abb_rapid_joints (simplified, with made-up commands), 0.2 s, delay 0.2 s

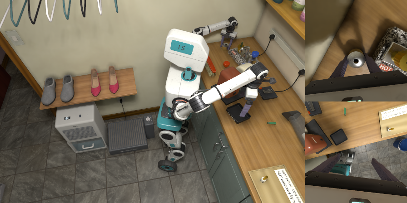R joints 163 23 -134 71 -30 110 -148, 386 -211 347, 0 0 -100, 0 -100 0, 128. L joints 135 87 -124 64 -93 101 -139, 342 687 24, 0 0 -100, 91 -43 0, 63. Torso joints 389. Base. Camera 104 -977 1310, -17 57 -80, 97 23 -5
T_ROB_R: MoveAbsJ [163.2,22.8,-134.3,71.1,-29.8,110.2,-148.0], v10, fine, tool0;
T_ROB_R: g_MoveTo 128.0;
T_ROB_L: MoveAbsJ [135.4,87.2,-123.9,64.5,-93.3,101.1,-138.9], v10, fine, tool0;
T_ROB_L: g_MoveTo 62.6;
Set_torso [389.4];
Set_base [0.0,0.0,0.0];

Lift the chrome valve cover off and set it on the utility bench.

T_ROB_R: MoveAbsJ [163.1,22.7,-134.3,71.0,-29.8,110.3,-148.0], v10, fine, tool0;
T_ROB_L: MoveAbsJ [135.0,86.9,-124.0,63.9,-93.0,100.8,-139.1], v20, fine, tool0;
T_ROB_L: g_MoveTo 82.6;
